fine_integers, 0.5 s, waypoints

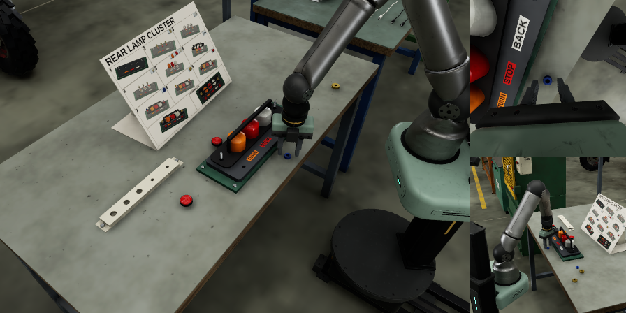R 459 58 28, 0 0 -100, -100 4 0, 38. Base. Camera 566 834 810, 5 -69 -73, -100 -7 1
45938,5767,2780,21819,-22600,-29,3842,0,0,0

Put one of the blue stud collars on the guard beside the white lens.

46018,5797,1473,21812,-22599,-36,3842,-18,10,-2
